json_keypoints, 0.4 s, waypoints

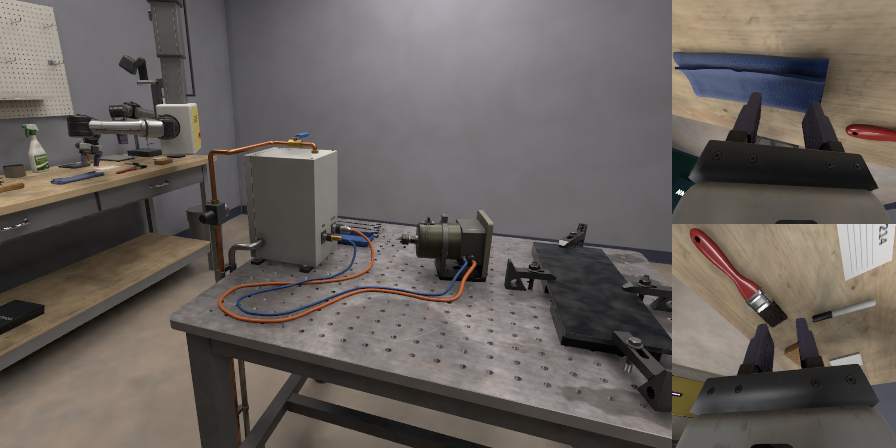R 344 -84 159, -4 4 -100, 60 -80 -5, 30. L 463 133 72, 14 25 -96, -67 -69 -27, 52. Base. Camera -427 2515 443, -18 -93 -31, -98 19 0
{"right": {"points": [348.6, -88.9, 279.3, 329.1, -64.1, 160.8, 359.3, -104.0, 158.1]}, "left": {"points": [446.1, 103.3, 187.5, 438.3, 108.3, 62.6, 486.9, 157.8, 82.3]}, "base": [0.0, 0.0, 0.000]}

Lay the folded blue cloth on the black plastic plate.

{"right": {"points": [320.9, -115.1, 293.0, 306.5, -94.1, 173.0, 334.2, -135.9, 172.9]}, "left": {"points": [419.9, 72.7, 184.3, 424.8, 80.8, 59.3, 459.2, 138.6, 85.2]}}
